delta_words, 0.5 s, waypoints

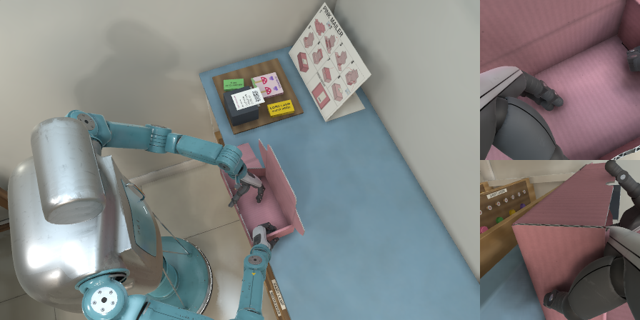R 67 1329 356, 61 76 23, -37 1 93, 3, tips 14 38 123, 18 56 124, 4 56 124. L -27 1311 480, -23 85 -48, -84 -42 -35, 96, tips 15 18 121, 21 -96 126, 5 -101 125. Base. Camera 1354, -4 90 44, 100 4 0

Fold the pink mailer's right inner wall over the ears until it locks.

R right 2 up 2 tipaway 1 ccw 1 tipright 1 close 3t502515495i502492497m500496498 L down 9 tipleft 1 close 10t500482505i500499500m499500501 B500499500
